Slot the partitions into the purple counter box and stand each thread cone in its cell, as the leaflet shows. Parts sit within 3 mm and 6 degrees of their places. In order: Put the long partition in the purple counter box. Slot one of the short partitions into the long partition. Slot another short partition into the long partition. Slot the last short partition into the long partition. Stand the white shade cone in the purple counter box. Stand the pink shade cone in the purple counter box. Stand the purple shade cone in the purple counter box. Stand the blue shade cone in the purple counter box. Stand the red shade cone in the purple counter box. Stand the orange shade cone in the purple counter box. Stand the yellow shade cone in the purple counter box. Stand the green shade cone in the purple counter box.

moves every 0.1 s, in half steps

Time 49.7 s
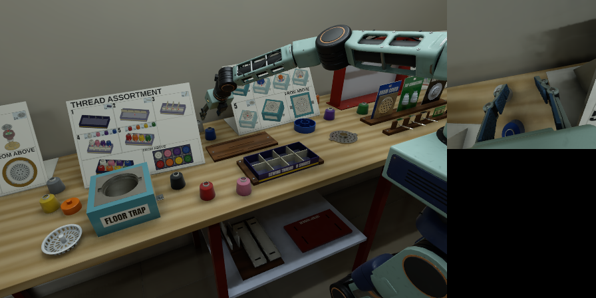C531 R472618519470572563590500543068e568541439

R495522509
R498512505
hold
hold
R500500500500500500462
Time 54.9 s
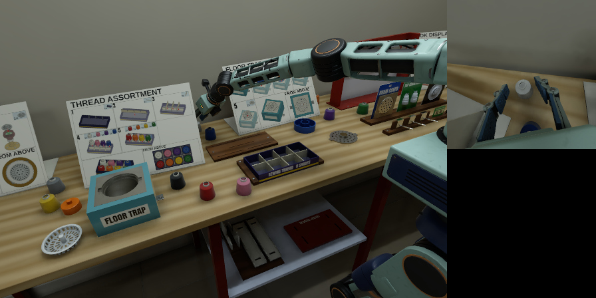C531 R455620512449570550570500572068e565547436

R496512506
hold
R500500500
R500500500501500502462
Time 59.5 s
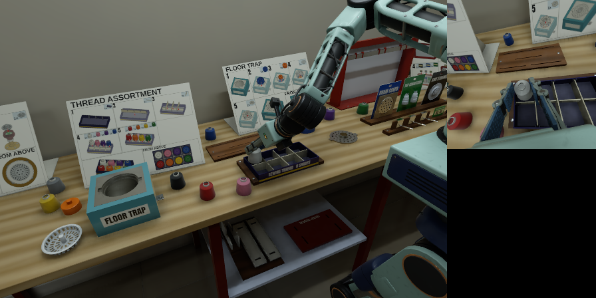C531 R513614436464570562586500551040e588518446

R500534500e490528502
R500524500e494518501
R500512500
hold
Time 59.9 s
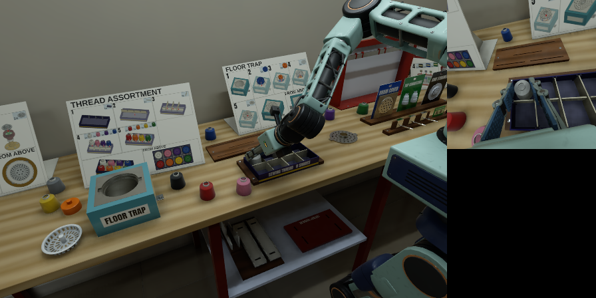C531 R513619436463569562586500551040e587522447

hold
R500504500499500498510
hold
R500502500
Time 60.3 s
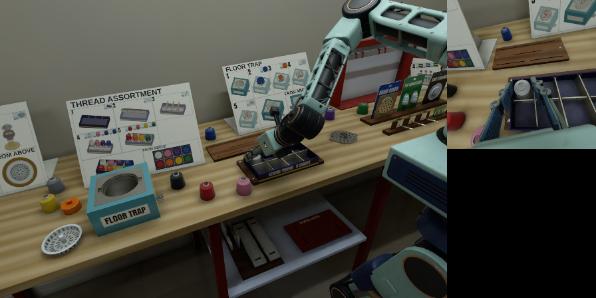C531 R513620436464570562586500551050e586522447

hold
hold
hold
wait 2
R500480500
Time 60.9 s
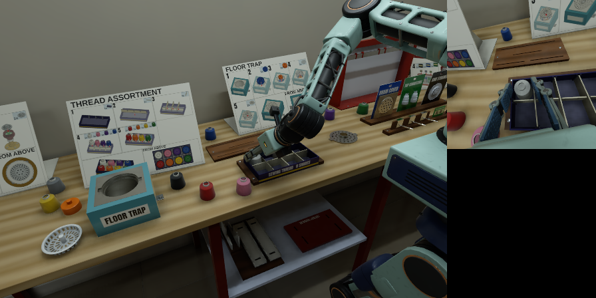C531 R513620436464570562586500551050e587522447

R499458498
R499442489499496498500e518456496
R494438474496490497518e520454495
R489454448494480496500e508460489
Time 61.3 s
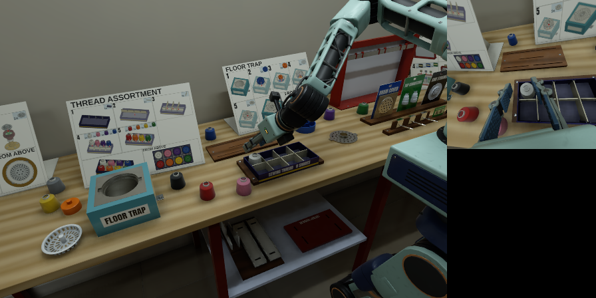C531 R512607432461571559583499556055e590513446

R484476419492470493500e495474489
R480492406489466492500e489484490
R479500404489464490500e484490490
R483502413491468491500e480496490
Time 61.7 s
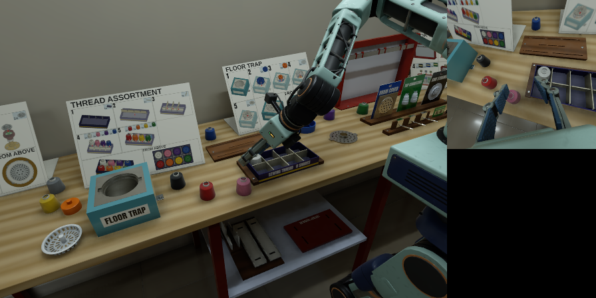C531 R508606412454578542567499575068e588509443

R485504425492472493500e484500494
R486516451493480494500
R487524477495490498500
R490522493
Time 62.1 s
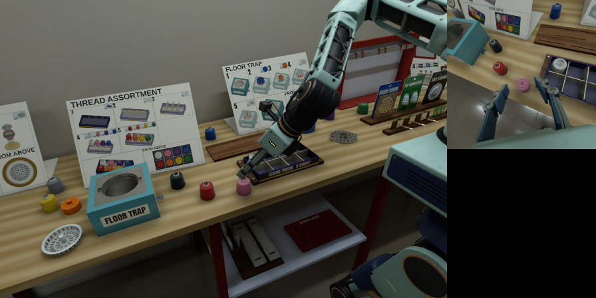C531 R505609403452581534557500582068e584510442

R496516500
R497506504500498500500
R499502503
hold
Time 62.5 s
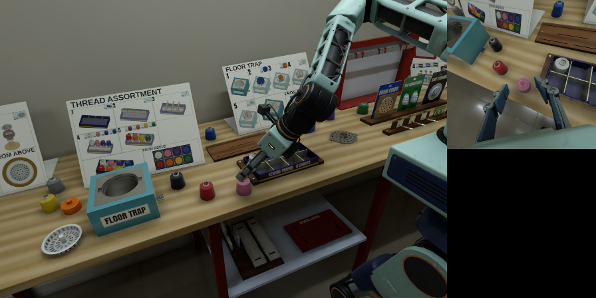C531 R505610403451581533556500583068e583511442

hold
R497514504
R492528506
R488536508
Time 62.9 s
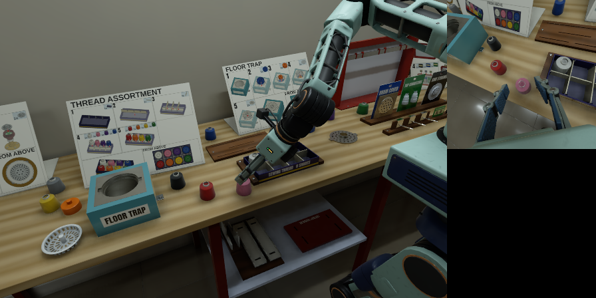C531 R503614404451581533556500583068e582513443

R486536509e489534505
R490530507
R494522505
R498512501
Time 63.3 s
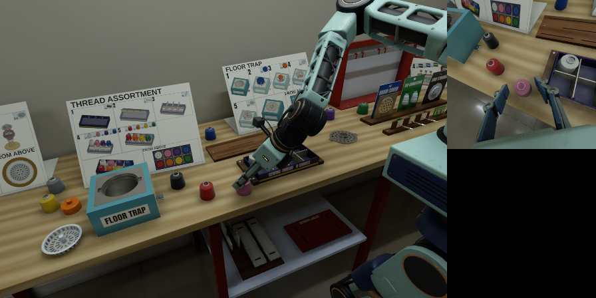C531 R501620405451581533556500583068e580519443

hold
R501500502
R499498503500500500462
hold
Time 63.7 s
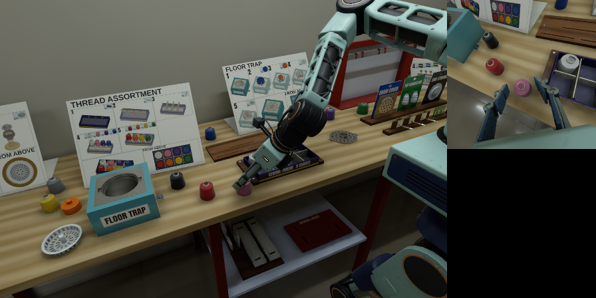C531 R501620405451581533556500583067e580519443

R500500500
hold
hold
hold
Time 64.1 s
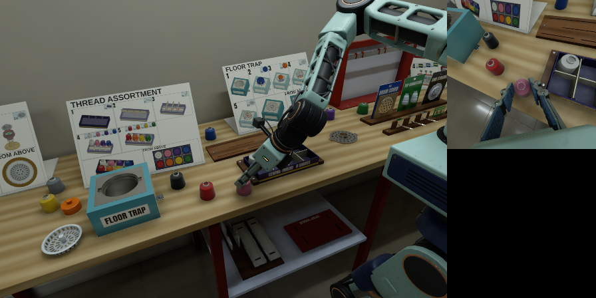C531 R501620405451581533556500583040e580519443

hold
hold
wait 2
R500480500
R500454500
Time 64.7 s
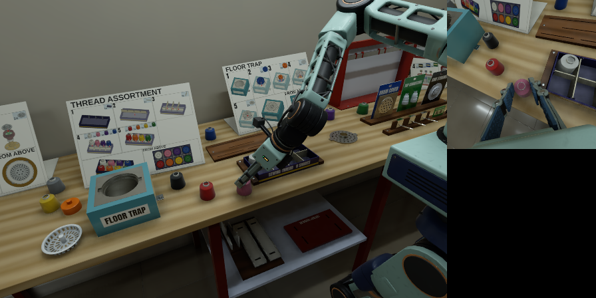C531 R502620405451581533556500583039e580518443

R504430503e527448496
R509422509e542446500
R524434537500496500500
R542456562500490500500
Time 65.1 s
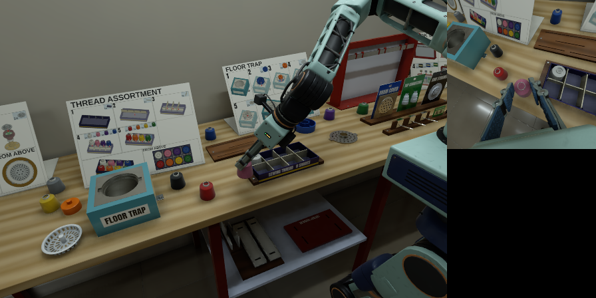C531 R503605407451581533556500583039e590506443

R554480578500488500500
R557494584500488500500e623480513
R558500586500490500500
R560500585500490500500
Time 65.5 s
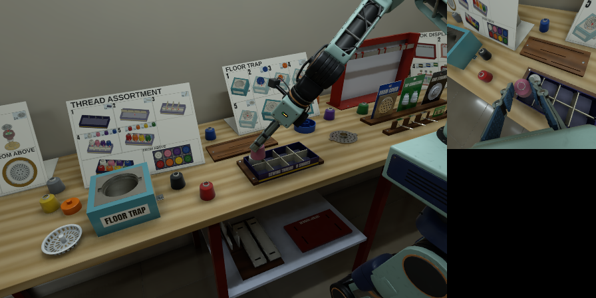C531 R516601427449581528548500588039e617499445

R554506577501490502500
R547514567501492502500e575496491
R530526546500494500500e545514501
R515534522e517530512
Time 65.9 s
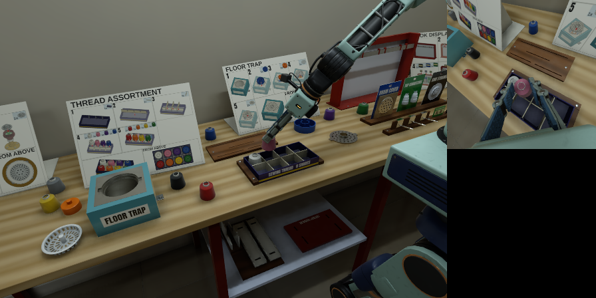C531 R526605440446581524542501591039e633498444

R504530509
R501518502
R502508499
hold
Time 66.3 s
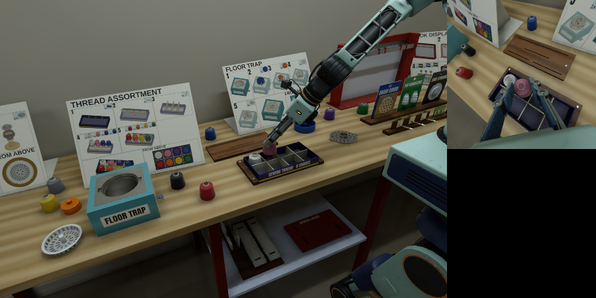C531 R527609442446581524542500591039e634503446

hold
R500500500
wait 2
R499514498
R499530498
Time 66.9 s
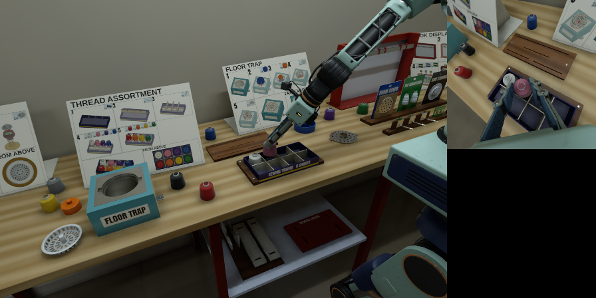C531 R527611441446581524542500591039e633504446

R498538501
R501538502
R500532500
R500524500
